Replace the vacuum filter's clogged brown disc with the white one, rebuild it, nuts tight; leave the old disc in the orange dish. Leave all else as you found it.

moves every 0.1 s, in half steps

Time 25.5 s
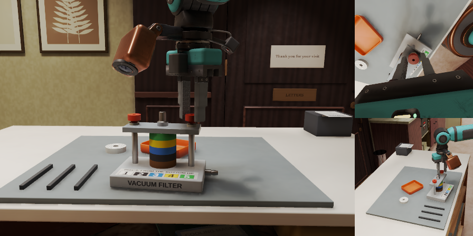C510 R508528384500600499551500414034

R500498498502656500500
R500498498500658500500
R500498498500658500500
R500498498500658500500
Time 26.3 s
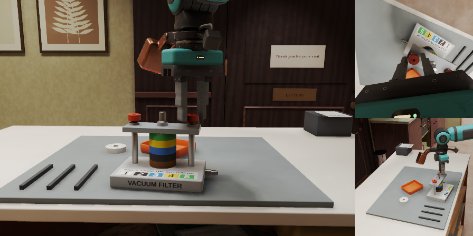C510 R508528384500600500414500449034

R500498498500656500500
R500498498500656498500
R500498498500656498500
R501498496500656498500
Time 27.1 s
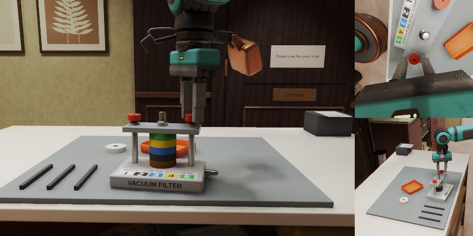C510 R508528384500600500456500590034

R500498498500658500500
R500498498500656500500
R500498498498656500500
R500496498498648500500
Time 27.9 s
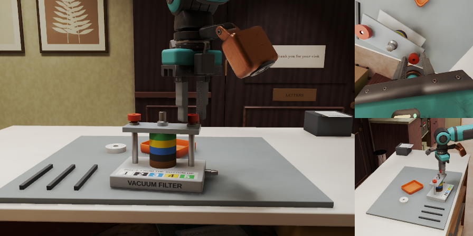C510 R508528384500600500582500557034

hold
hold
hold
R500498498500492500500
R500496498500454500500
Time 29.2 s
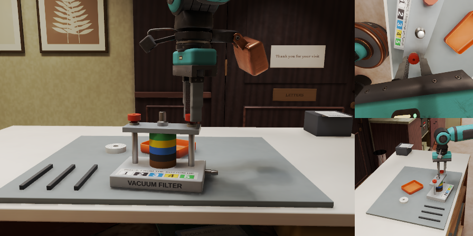C510 R508528385500600500470500595026

R499496496500344500500
R499496496500344500500
R501496496500344500500
R501496494500342500500
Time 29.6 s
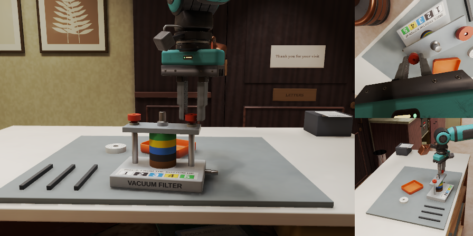C510 R508528385500600500409500542026

R501496494500342500500
R501496494500342498500
R501496494500344498500
R501496494500344498500
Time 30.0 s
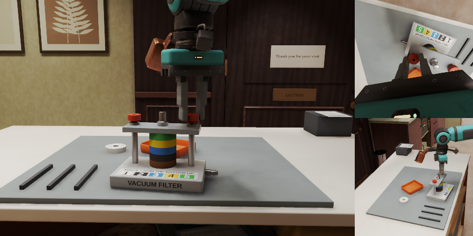C510 R507528385500600501408500461026

R501496494498344498500
R501496494498344498500
R503496495498344498500
R503496496498344498500
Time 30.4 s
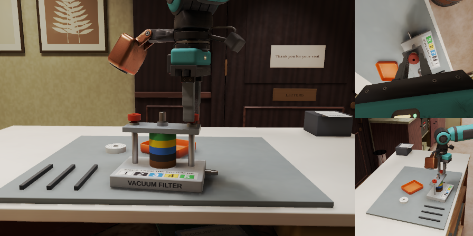C510 R507528385500600501476500403026

R503496496498344500500
R503496496500344498500
R503496496500342498500
R503496496500342498500
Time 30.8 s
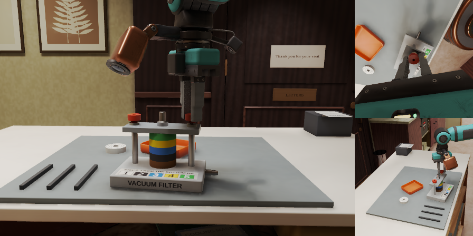C510 R507528384499600500556501417026

R503496496500342498500
R503496496500344498500
R502496498500352498500
R502496498500390498500
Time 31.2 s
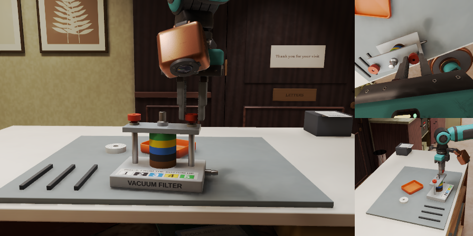C510 R508528384499600500599501485026

hold
R500498498500472498500
hold
hold
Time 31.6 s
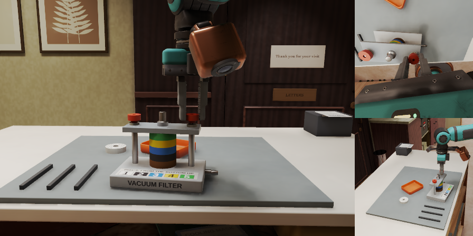C510 R508528384500600500599500513026

hold
R500498498500500500510
R500498498500500500508
hold
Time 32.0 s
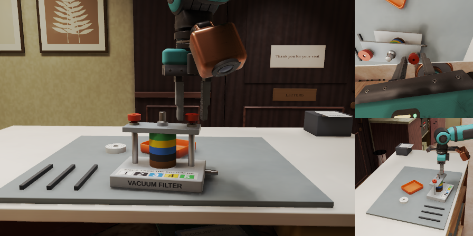C510 R508528384499600500599501514034

hold
R500496498500508498500
R500496498500546498500
R500496498500592500500
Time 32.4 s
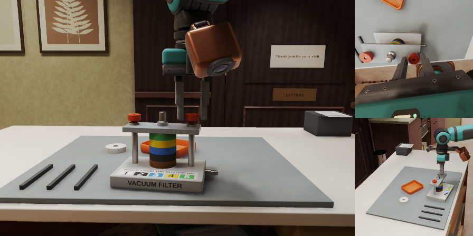C510 R507527384500600500600500504034

R500498498500630500500
R502498498500648500500
R502498498500654500500
R500498498502656500500
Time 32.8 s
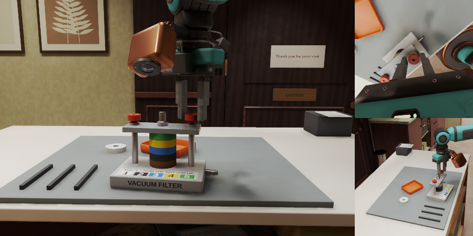C510 R508527384500600499575499434034

R500498498502658500500
R501498496502658500500
R500498498502656502500
R500498498502656502500
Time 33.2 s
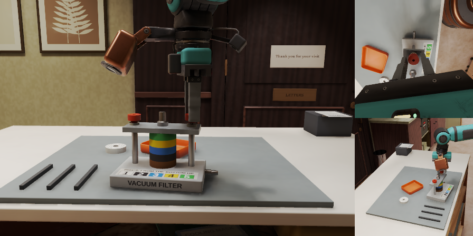C510 R508528384500600500511500401034

R500496498502656500500
R500496498500656500500
R500496498500656500500
R500498498502656500500
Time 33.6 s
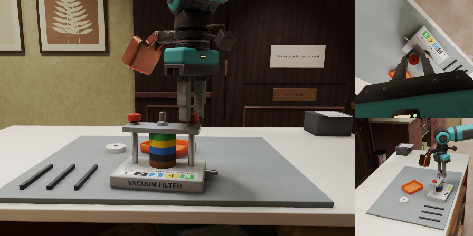C510 R508527384500600500427500432034

R500498498502656500500
R501498496502656500500
R500498498500658500500
R500498498500658500500
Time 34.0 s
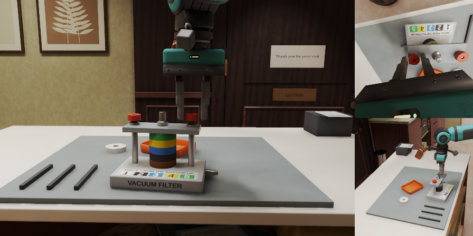C510 R508527384500600500400500508034

R500498498500658500500
R500498498500656498500
R500498498500656498500
R500498498500656498500
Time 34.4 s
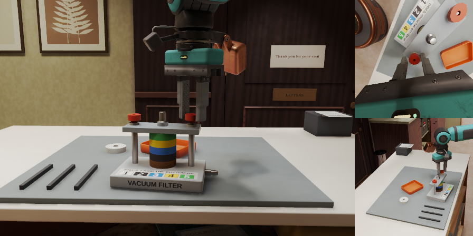C510 R508527384500600500431500573034

R500498498500656500500
R500496498500656500500
R500496498500656500500
R500496498500656500500
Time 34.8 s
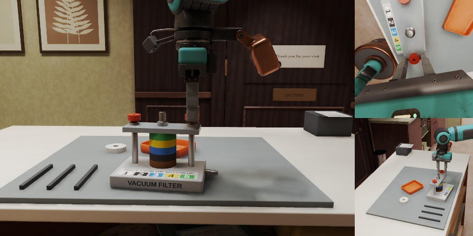C510 R508527384500600500518500598034

R500498498500656500500
R500498498500650500500
R500498498500610500500
R500498498500566502500
